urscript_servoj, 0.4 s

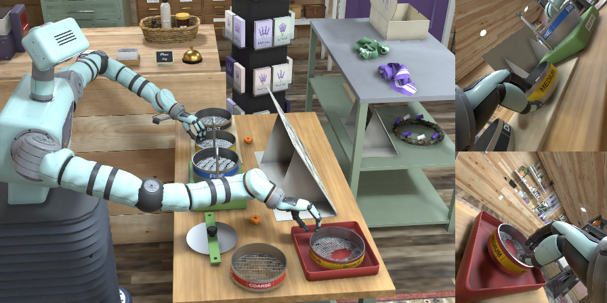R joints 78 31 -49 40 18 -59 90, 801 -294 864, 44 -23 -87, 76 -42 49, 18, tips 12 24 104, 18 54 105, 3 54 105. L joints 25 87 -39 107 -9 11 78, 506 322 817, 39 -31 -87, -68 54 -49, 11, tips 13 -27 104, 18 -51 106, 3 -51 105. Torso joints 169. Base. Camera 487 -1530 1847, 6 86 -51, 100 -7 -1
servoj([1.3559, 0.5425, -0.8493, 0.6941, 0.3161, -1.0227, 1.5779]) # right
rq_move(197) # right
set_thumb([0.012, 0.024, 0.104]) # right
set_index([0.018, 0.054, 0.105]) # right
set_middle([0.003, 0.054, 0.105]) # right
servoj([0.4434, 1.5109, -0.6829, 1.8609, -0.1611, 0.1880, 1.3626]) # left
rq_move(219) # left
set_thumb([0.013, -0.027, 0.104]) # left
set_index([0.018, -0.051, 0.106]) # left
set_middle([0.003, -0.051, 0.105]) # left
set_torso([0.169])
set_base([0.000, 0.000, 0.0000])

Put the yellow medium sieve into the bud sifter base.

servoj([1.1544, 0.8792, -0.8351, 1.2224, 0.4700, -0.9450, 1.4213]) # right
rq_move(185) # right
set_thumb([0.012, 0.022, 0.104]) # right
set_index([0.018, 0.057, 0.105]) # right
set_middle([0.003, 0.057, 0.105]) # right
servoj([0.4428, 1.5120, -0.6808, 1.8593, -0.1611, 0.1911, 1.3617]) # left
rq_move(255) # left
set_thumb([0.013, -0.033, 0.105]) # left
set_index([0.018, -0.047, 0.105]) # left
set_middle([0.003, -0.043, 0.105]) # left
set_torso([0.168])
set_base([0.000, 0.000, 0.0001])
